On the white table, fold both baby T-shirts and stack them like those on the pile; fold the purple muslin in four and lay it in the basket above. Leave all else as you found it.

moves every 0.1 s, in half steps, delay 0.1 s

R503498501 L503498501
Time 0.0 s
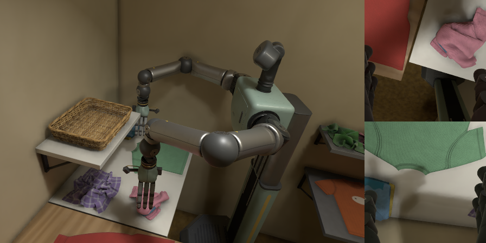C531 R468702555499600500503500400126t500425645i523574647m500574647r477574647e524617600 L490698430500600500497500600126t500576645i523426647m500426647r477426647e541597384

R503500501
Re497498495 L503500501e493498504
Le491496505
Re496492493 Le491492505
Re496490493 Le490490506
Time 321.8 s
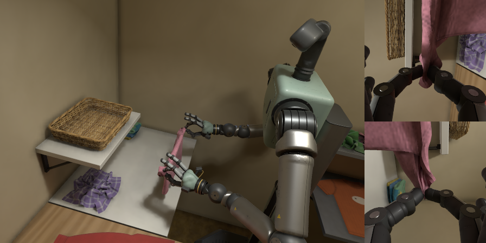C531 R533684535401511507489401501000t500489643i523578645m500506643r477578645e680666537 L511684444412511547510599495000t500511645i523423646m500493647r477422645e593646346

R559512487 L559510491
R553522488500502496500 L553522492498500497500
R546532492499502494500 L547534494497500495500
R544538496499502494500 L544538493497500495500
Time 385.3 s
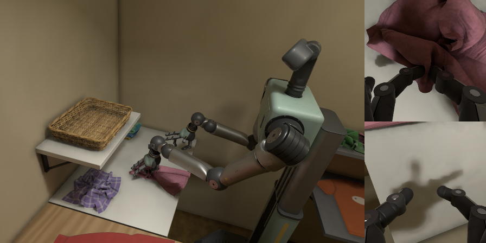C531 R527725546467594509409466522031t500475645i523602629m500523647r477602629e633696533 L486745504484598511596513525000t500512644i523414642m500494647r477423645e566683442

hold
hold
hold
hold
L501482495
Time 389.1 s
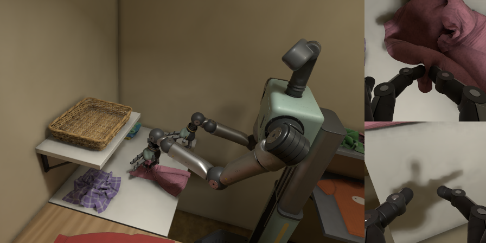C531 R527725546467594509409466522031t500475645i523602629m500523647r477602629e633696533 L485732502486598511596511525000t500512644i523414642m500494647r477423645e566682442

L503518510
L503518510
L503518510
L503520510
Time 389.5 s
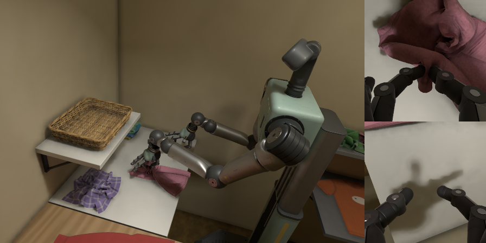C531 R527725546467594509409466522031t500475645i523602629m500523647r477602629e633696533 L486736505486598511596511525000t500512644i523414642m500494647r477423645e565681443

L503520505
L503520501
L502518499
L502516499
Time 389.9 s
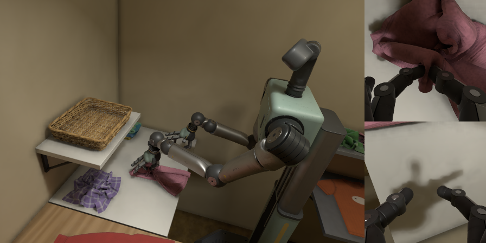C531 R527725546467594509409466522031t500475645i523602629m500523647r477602629e633696533 L486741507486598511596511525000t500512644i523414642m500494646r477423645e565681444

L502510499
hold
hold
hold
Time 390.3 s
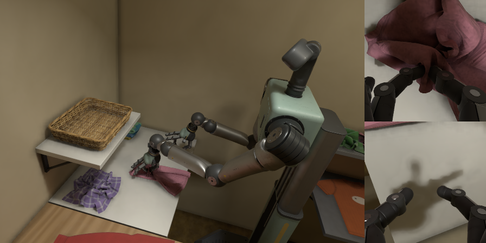C531 R527725546467594509409466522031t500475645i523602629m500523647r477602629e633696533 L486744507486598511596511525000t500512644i523414642m500494646r477423645e565681444

L503502501
L504506502
L504508502
L503506501
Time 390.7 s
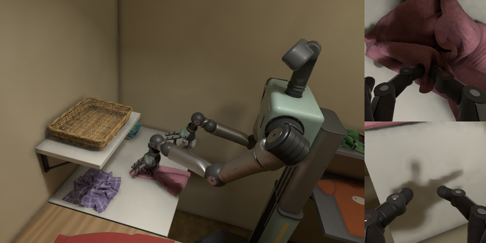C531 R527725546467594509409466522031t500475645i523602629m500523647r477602629e633696533 L486745508485598511596511525000t500512644i523414642m500494646r477423645e565681444

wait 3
Lt500475486i500498499m500536474r500497499
Lt500490494i500493495m500517489r500490495
Lt500507499i500486490m500492498r500482490
Lt500513500m500482500
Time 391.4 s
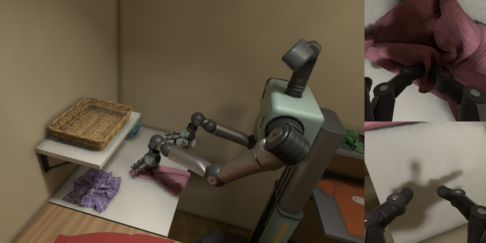C531 R527725546467594509409466522031t500475645i523602629m500523647r477602629e633696533 L486746508485598511596511525001t500512644i523410639m500494646r477417642e565680445

Lt500515501i500489491m500480501r500487491
Lm500485502r500490492
Lt500505501m500495501
Li500496496
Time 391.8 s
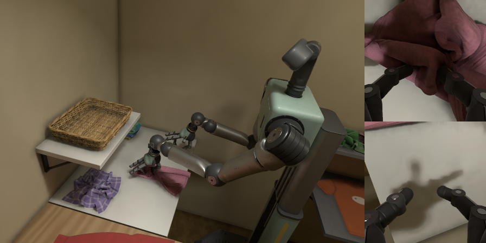C531 R527725546467594509409466522031t500475645i523602629m500523647r477602629e633696533 L486746508486598511596511525032t500525644i523401632m500475646r477400631e565681445

Lm500501500
Li500496496
L502496499i500497498
L502494499
L502492499i500497497
L501492497
